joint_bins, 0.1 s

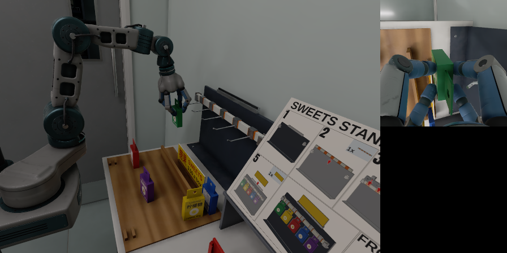R joints -54 48 5 97 5 62 48, 574 156 1072, 27 -2 -96, 65 -73 20, 37, tips 0 -28 156, 27 0 157, 0 28 156, -28 0 157. Torso joints 581. Base. Camera 223 -620 1400, 43 79 -43, 89 -45 7

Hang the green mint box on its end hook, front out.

129 126 131 125 128 128 128 35 128 128 128 128 128 128 128 128 128 128 128 128 128 128 128 128
